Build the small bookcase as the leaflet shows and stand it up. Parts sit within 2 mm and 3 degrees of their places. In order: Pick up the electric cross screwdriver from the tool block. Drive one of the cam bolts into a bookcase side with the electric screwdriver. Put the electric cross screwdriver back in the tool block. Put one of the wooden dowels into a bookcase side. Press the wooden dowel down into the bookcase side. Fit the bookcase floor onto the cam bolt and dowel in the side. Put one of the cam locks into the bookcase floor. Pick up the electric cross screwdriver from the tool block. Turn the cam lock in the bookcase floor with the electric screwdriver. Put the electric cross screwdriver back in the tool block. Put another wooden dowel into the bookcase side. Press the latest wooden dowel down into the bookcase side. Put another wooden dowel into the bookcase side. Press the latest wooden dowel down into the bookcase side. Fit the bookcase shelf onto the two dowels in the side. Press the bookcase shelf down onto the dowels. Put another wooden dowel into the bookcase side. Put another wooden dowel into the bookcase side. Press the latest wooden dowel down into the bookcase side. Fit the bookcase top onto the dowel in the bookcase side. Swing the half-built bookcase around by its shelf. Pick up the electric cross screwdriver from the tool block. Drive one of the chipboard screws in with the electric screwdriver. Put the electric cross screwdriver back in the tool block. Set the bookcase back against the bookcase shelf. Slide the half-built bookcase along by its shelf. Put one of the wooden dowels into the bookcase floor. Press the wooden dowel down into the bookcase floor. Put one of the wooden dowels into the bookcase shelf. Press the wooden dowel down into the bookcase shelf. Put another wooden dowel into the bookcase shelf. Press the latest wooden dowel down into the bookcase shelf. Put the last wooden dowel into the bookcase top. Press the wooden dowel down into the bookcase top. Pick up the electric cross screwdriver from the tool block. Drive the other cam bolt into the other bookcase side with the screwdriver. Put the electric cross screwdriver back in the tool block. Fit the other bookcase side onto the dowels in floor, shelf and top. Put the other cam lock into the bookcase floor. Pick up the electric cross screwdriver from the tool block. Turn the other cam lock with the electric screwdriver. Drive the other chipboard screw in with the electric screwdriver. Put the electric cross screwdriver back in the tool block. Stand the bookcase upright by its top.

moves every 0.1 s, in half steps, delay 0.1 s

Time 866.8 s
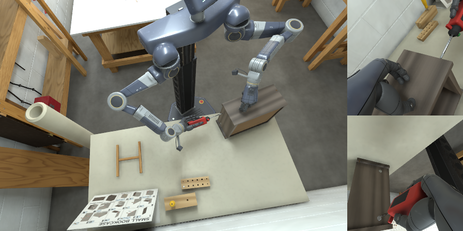C566 R524750347595504532481587545035t516523624i523572625m504573625r487564622l472587610e421689355 L585736367500600499521501598038t515477623i524424625m506425625r490459564l479461558e647686449

Ri496469488m500478491r500503500
R504498501t507548477i492471489r500497499
R506498501t511548477i488474490m499476490r500492498
R508498499i492471489r501491498
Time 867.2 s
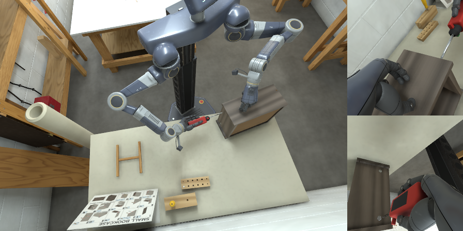C566 R524750347595504532481587545035t510523623i526571625m504574625r487568622l472587610e421689355 L585736367500600499521501598038t515477623i524424625m506425625r490459564l479461558e647686449

Rt511548477i495469488m500477491r502496499
Ri497467487m501479492r502503500
R504500501
hold
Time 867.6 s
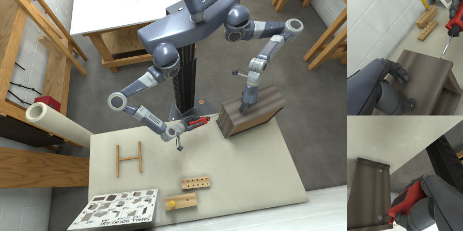C566 R524750347595504532481587545035t517523624i519573625m503573625r486564622l472587610e422689354 L585736367500600499521501598038t515477623i524424625m506425625r490459564l479461558e647686449

R498494498t503548476i502465486 L511526507
R481474490498500500500e489476512 L511518507
R467464482494496501500e484464516 L511510507
R473480477482490502500i498466487r501500500e495472505 L509498507
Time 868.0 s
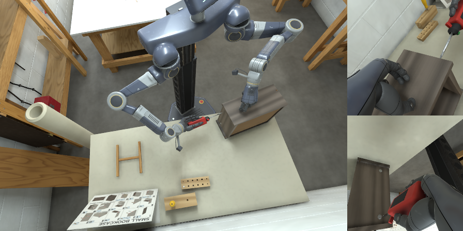C566 R521747345595504532481588544035t517523624i522573626m503573625r487565622l472587610e420685356 L586736367500600499521501598038t516477624i524424625m506425625r490459564l479461558e648685449

R482500474472486502500r501498500e501482496 L507484507
R488510473468484502500 L503464506t499502500r500501502l500500502
R489514475466484503500t504548477r501501500 L505454505498498498500t499502500i500499500r500500502
R488514473466484503500r501503501 L519460508492492497500
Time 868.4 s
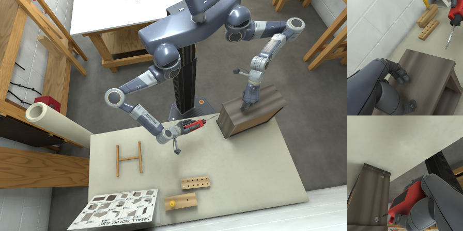C566 R517748339590513541476594523035t516523624i521573626m503573625r487565622l472587610e420681355 L587731367501600500520500598042t515481624i523425625m506424625r490460565l479461559e648682450

R488512471468482504500 L540468511483486496500
R488512471468482504500t503548477r502502500 L556464515477482493500t500501500e494498577
R490512471468482504500 L567460517475478491500
R490510469470482504500 L569458517475478491500
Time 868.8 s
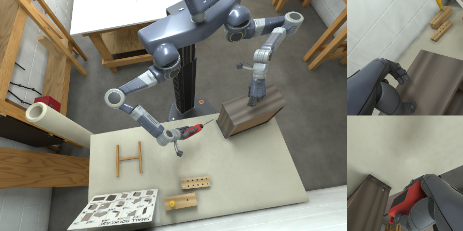C566 R514751333584526548472596496035t516523624i521573625m503573625r487565622l472587610e422679353 L597723369506599487509513599043t515482624i523424625m506424625r490459566l479461560e647681465

R490510469471482506500r502499500 L567460515475478491500
R490510467471480506500r502498500 L567460515475478491500
R489510465471480506500e510486487 L567460515475476491500e473522566
R489508463471480506500r502501500e510488487 L567460515475476491500
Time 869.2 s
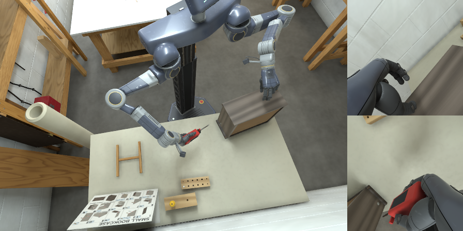C566 R512754325575541553471591471035t515523624i521573625m503573625r487565622l472587610e424677350 L612714371515594470493532595044t515483624i523424625m506424625r490459566l479461560e641686482

R487506463471480506500r502502500e509486489 L562462514475478491500
R489506463471480506500 L550468513479484493500
R489506463471480508500r502500500 L536478509485488494500
R489506461471480508500r502498500 L519490506
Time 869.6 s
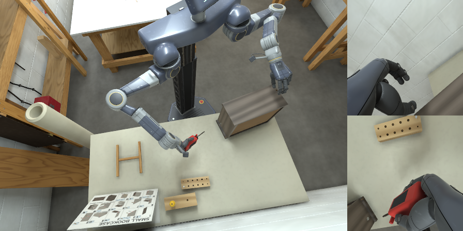C566 R509757317564556553473580447035t515523624i521573625m503573625r487566622l472587610e426675348 L625706373526587457482548586044t515483624i523424625m506424625r490459566l479461560e635692490

R488504459471478508500
R490502457471478508500r502500500
R490502457473480510500r502502500
R488500457473480510500
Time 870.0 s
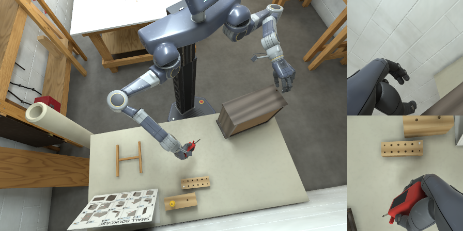C566 R506759307551571549479565427035t515523624i521573625m503573625r487565622l472587610e428673346 L627705373527586456481549585044t515483624i523424625m506424625r490459566l479461560e635692491

R490500455471478512500r502501500e514488486
R490500453471478512500t505548477r502499500e518486483
R492498453473480512500e516486486
R489496451473480512500
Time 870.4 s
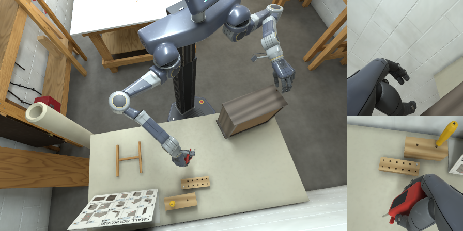C566 R503760296537584540487547413035t515523624i521573625m504573625r487565622l472587610e431671343 L627705373527586456481549585044t515483624i523424625m506424625r490459566l479461560e635692490

R489496449473480512500r502501500
R491496447471480512500
R492494443472480514500
R492492441474482516500e524492481
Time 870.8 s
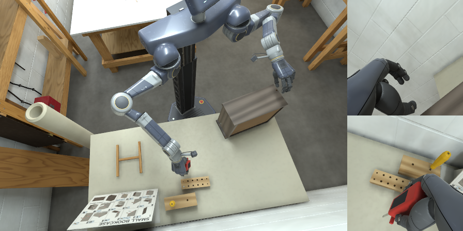C566 R501760283523594526498528404035t514523624i521573625m504573625r487566622l472587610e434671340 L627705373527586456481549585044t515483624i523424625m506424625r490459566l479461560e635692490

R492492437474482516500t506548477r502499500e527494478
R493492432472482514500e524502481
R493490434472484514500e522502483
R493490444478488513500r502502500
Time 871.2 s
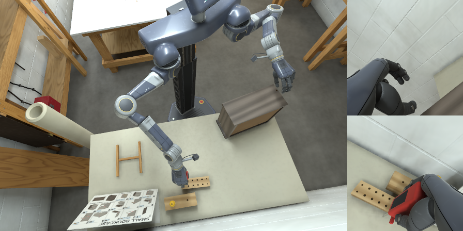C566 R499759268510599509510508401035t515523624i521573625m504573625r487565622l472587610e439670336 L627705373527586456481549585044t515483624i523424625m506424625r490459566l479461560e635692491

R496492458483492508500
R497494478490496503500
Ri499466486r502500500
hold
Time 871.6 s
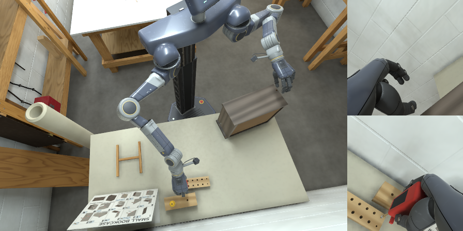C566 R497758259504600500515499401035t515523624i521573625m504573625r487565622l472587610e441671335 L627705373527586456481549585044t515483624i523424625m506424625r490459566l479461560e635692491

hold
Rr502503500
hold
R499496504
R497496504t503548476
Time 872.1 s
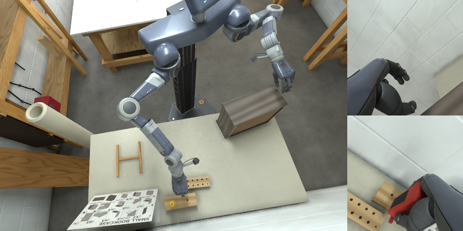C566 R497758260504600500515499401035t516523624i515573625m503573625r486564622l472587610e440671335 L627705373527586456481549585044t515483624i523424625m506424625r490459566l479461560e635692491

hold
Rr502502500
hold
Rt502548476r502501500
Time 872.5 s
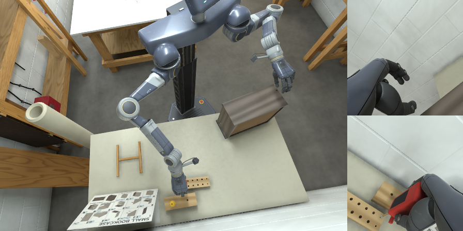C566 R497758260504600500515499401035t516523624i516573625m503573625r486564622l472587610e440671335 L627705373527586456481549585044t515483624i523424625m506424625r490459566l479461560e635692491

R498502500
R496512499
R496516501
R498512500500500498500
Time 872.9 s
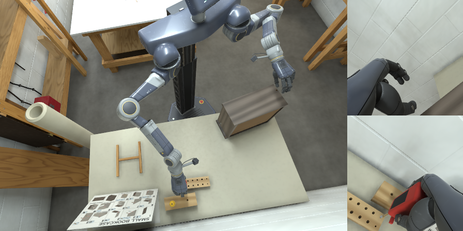C566 R497761259504600500515499401035t515523624i516572625m503573625r486565622l472587610e440673335 L627705373527586456481549585044t515483624i523424625m506424625r490459566l479461560e635692491

R498510502
R498508502
R501508504
hold
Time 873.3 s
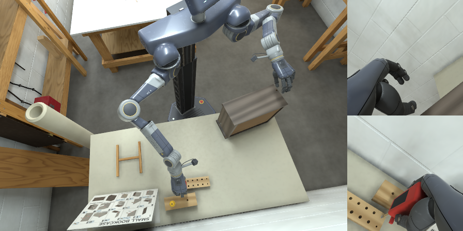C566 R496763259505600499515499401035t515523624i516572625m503573625r486565622l472587610e440675335 L627705373527586456481549585044t515483624i523424625m506424625r490459566l479461560e635692491

Rt502548477r502499500
hold
hold
Rr502500500 L498498502
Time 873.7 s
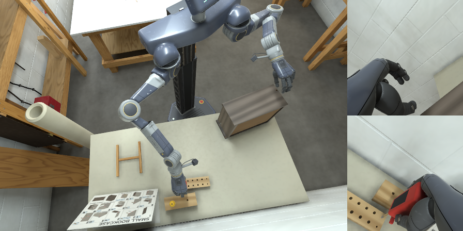C566 R497763259505600499515499401035t514522624i516572625m503573625r486565622l472587610e440675334 L627705373527586456481549585044t515483624i523424625m506424625r490459566l479461560e635692490

hold
hold
R499492504e507488495
R499480504e502480500
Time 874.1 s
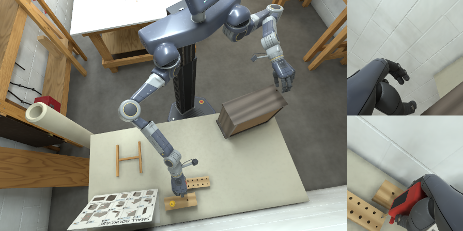C566 R496763259505600499515499401035t514523624i516572625m503573625r486565622l472587610e441674334 L627705373527586456481549585044t515483624i523424625m506424625r490459566l479461560e635692490

R498466502
R498458502
R498452502
R501454504
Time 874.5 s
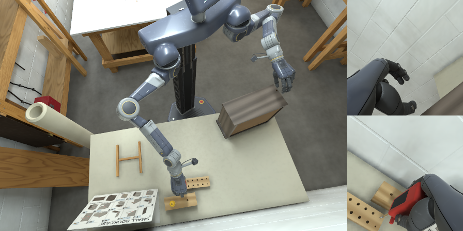C566 R496756259505600500515499401035t514522624i516572625m503573625r486565622l472587610e439669336 L627705373527586456481549585044t515483624i523424625m506424625r490459566l479461560e635692491

R500470502
R500488502
hold
hold
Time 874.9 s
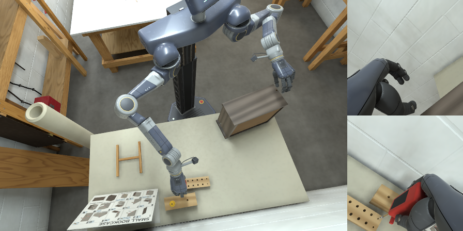C566 R496752259505600500515499401035t514522624i516572625m503573625r486565622l472587610e439667336 L627705373527586456481549585044t515483624i523424625m506424625r490459566l479461560e635692491

Rt501548477r502500500
Re490526503
Re479558509
Re481570509
